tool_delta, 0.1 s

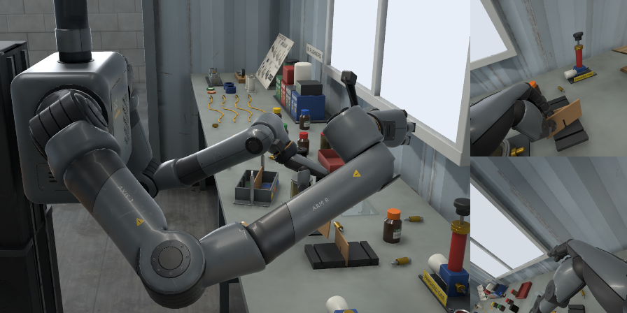R 261 289 1050, -13 22 97, 99 7 12, 96, tips 17 -13 122, 29 106 123, 6 107 125, -18 107 121. L 196 564 1256, 7 94 -34, -98 0 -20, 0, tips 17 -37 123, 24 -53 124, 6 -50 124, -13 -40 62. Base. Camera 692, 0 33 94, 100 0 0

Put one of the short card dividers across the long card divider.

R500500500 L502494443505500487501t501488496i499507498m500507496r500500498 B500500500
